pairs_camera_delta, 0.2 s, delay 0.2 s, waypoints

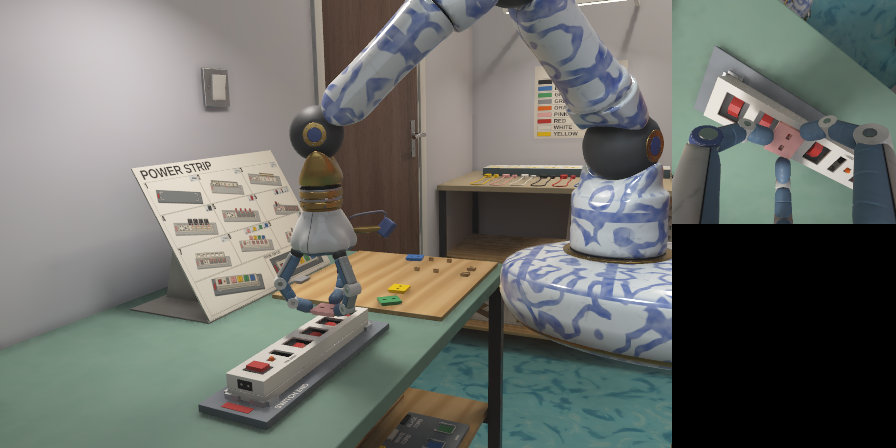R -11 124 850, 6 98 20, -45 20 -87, 36, tips 0 -21 131, 25 13 132, -25 13 132. Base. Camera 348, -4 -98 -19

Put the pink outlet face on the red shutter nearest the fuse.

position x=-36 y=+15 z=-42 rotation rx=-0.3 ry=+0.5 rz=+0.6 grip=-14 thumb thumb_x=+0 thumb_y=+3 thumb_z=-1 index index_x=-8 index_y=-3 index_z=-3 middle middle_x=+8 middle_y=-3 middle_z=-3 | base forward=-1 left=+0 turn_left=+0.0
